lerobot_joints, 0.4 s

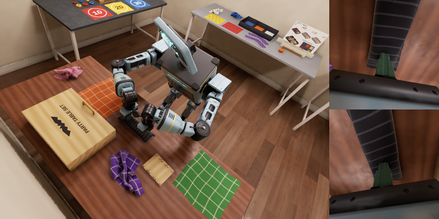R joints 120 20 -80 87 84 -99 -23, 558 -73 36, 0 -1 -100, 100 -1 0, 0. L joints 117 20 -77 88 82 -100 -24, 558 74 35, 1 0 -100, -100 0 -1, 0. Torso joints 274. Base. Camera 1048 412 1005, -58 -29 -76, -63 75 19
{"right_j1.pos": 119.7, "right_j2.pos": 20.0, "right_j3.pos": -79.8, "right_j4.pos": 87.1, "right_j5.pos": 83.9, "right_j6.pos": -98.6, "right_j7.pos": -23.3, "right_grip.pos": 0, "left_j1.pos": 117.4, "left_j2.pos": 20.3, "left_j3.pos": -76.6, "left_j4.pos": 87.8, "left_j5.pos": 81.8, "left_j6.pos": -99.9, "left_j7.pos": -24.2, "left_grip.pos": 0, "t1.pos": 273.7, "forward.pos": 0.0, "left.pos": 0.0, "turn_left.pos": 0.0}

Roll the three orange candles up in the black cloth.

{"right_j1.pos": 119.0, "right_j2.pos": 21.3, "right_j3.pos": -79.4, "right_j4.pos": 91.5, "right_j5.pos": 84.4, "right_j6.pos": -99.1, "right_j7.pos": -20.3, "right_grip.pos": 0, "left_j1.pos": 116.6, "left_j2.pos": 21.6, "left_j3.pos": -76.3, "left_j4.pos": 92.5, "left_j5.pos": 82.1, "left_j6.pos": -100.5, "left_j7.pos": -20.9, "left_grip.pos": 0, "t1.pos": 273.6, "forward.pos": 0.0, "left.pos": 0.0, "turn_left.pos": 0.0}
